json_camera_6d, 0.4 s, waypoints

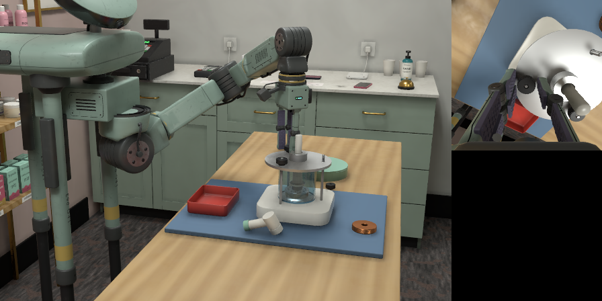R 156 -17 1481, 0 96 28, 31 27 -91, 31. Base. Camera 564, 0 -96 -28
{"arm": {"position": [0.156, -0.017, 1.481], "rotation": [0.951, -0.085, 0.298, 0.310, 0.266, -0.913], "gripper": 0.031}, "base": [0.000, 0.000, 0.000]}

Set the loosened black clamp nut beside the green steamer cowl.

{"arm": {"position": [0.155, -0.016, 1.481], "rotation": [0.864, 0.142, -0.483, -0.503, 0.242, -0.830], "gripper": 0.031}, "base": [0.000, 0.000, 0.000]}
